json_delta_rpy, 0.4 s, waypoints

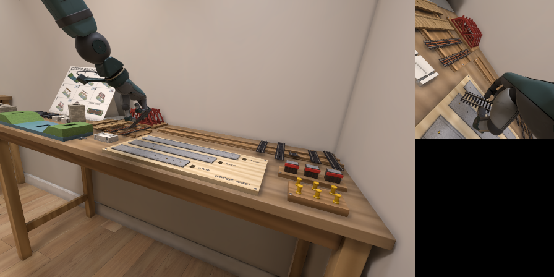R 328 -524 90, -14 -17 -97, 68 -74 3, 14, tips 17 26 107, 17 66 108, 7 45 65. Base. Camera -320 -470 226, 87 -41 -27, -41 -91 8

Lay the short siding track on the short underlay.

{"arm": {"position": {"x": 0.5, "y": -6.8, "z": -26.8}, "rotation": {"roll": 0.0, "pitch": 0.0, "yaw": -0.3}, "grip": 0.00, "thumb": {"thumb_x": 0.3, "thumb_y": 2.2, "thumb_z": -1.6}, "index": {"index_x": 0.3, "index_y": -4.1, "index_z": -1.6}, "middle": {"middle_x": 0.0, "middle_y": 0.0, "middle_z": -0.1}}}
